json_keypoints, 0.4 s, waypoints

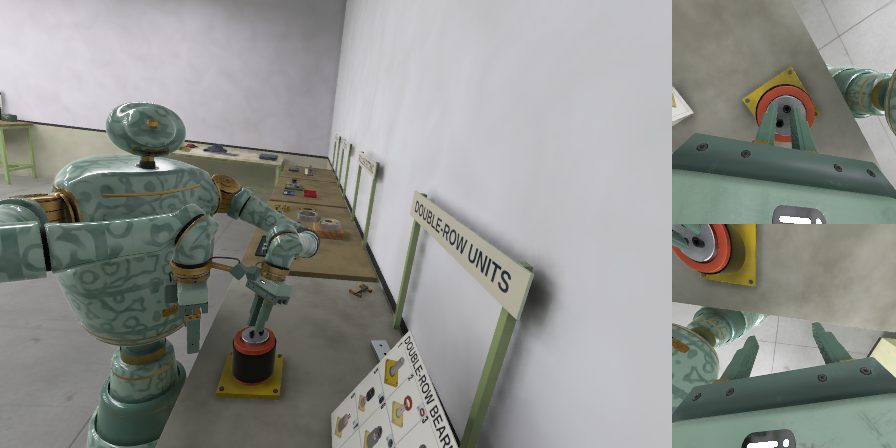R 423 -144 242, 0 0 -100, 84 -54 0, 75. L 418 40 167, -5 -34 -94, -99 17 -1, 19. Base. Camera 912 -508 667, -47 83 -29, 84 52 13
{"right": {"points": [423.0, -144.1, 361.5, 382.8, -118.0, 241.6, 462.9, -169.4, 241.4]}, "left": {"points": [423.8, 80.7, 280.2, 398.3, 43.7, 167.2, 437.1, 37.2, 167.4]}, "base": [0.0, 0.0, 0.000]}

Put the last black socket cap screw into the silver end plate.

{"right": {"points": [423.0, -143.6, 361.4, 382.8, -117.5, 241.6, 462.9, -169.0, 241.3]}, "left": {"points": [476.3, 151.1, 280.9, 466.2, 107.1, 168.0, 504.6, 115.6, 168.1]}}
